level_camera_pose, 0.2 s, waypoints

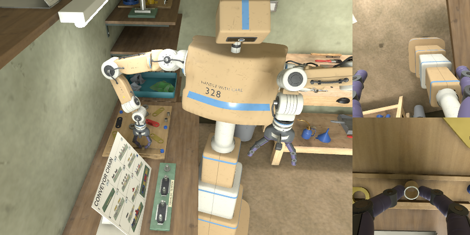R -197 1116 1129, 0 100 0, 100 0 -8, 16, tips 0 -16 145, 0 17 146. L 334 716 666, 0 100 0, -96 0 29, 126, tips 0 75 146, 0 -74 147. Base. Camera 1160, 0 63 78, 100 0 0
R451779532500600500600500492016t500500500i500500500 L583679417500600500404500529126t500500500i500500500 B500500500

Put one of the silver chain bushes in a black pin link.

R454771529500600500600500492002t500509497i500485495 L584679417500600500404500529126
